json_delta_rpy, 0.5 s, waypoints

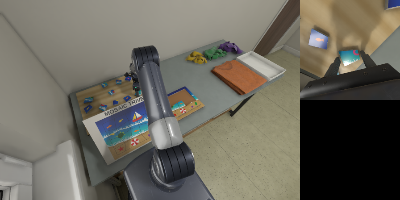R 624 -123 831, 0 0 -100, 81 -59 0, 66. Base. Head -29 53. Camera 7 117 1590, 53 -29 -80, -48 -88 0

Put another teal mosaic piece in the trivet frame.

{"arm": {"position": {"x": 0.0, "y": 0.0, "z": -2.0}, "grip": 0.47}, "base": {"forward": 0.2, "left": 0.2, "turn_left": 0.0}}
